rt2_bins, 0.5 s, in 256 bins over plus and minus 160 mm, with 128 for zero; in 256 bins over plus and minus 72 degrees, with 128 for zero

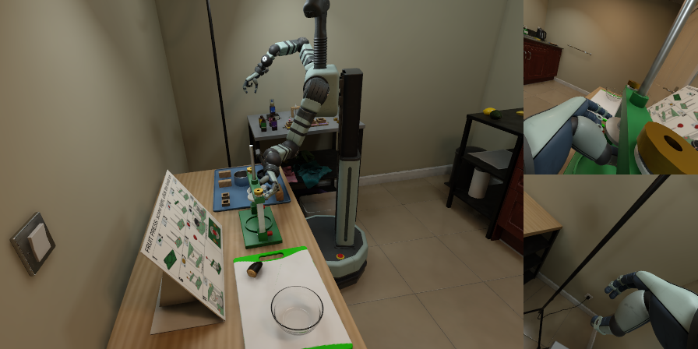R 466 -236 1153, 6 10 -99, 98 16 7, 40, tips 12 13 104, 20 66 105, 6 66 105, -8 34 55. L 273 706 981, 58 75 -32, 79 -62 -1, 37, tips 10 -5 104, 10 -72 105, 5 -38 53, -9 -36 47. Base. Camera 78 1620 1529, 17 -88 -45, -99 -16 -7

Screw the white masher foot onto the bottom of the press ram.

0 128 128 128 128 128 128 129 128 128 128 128 128 128 128 128 128 128 128 128 126 133 129 115 140 78 106 129 133 128 129 121 128 128 129 135 128 129 132 128 128 128
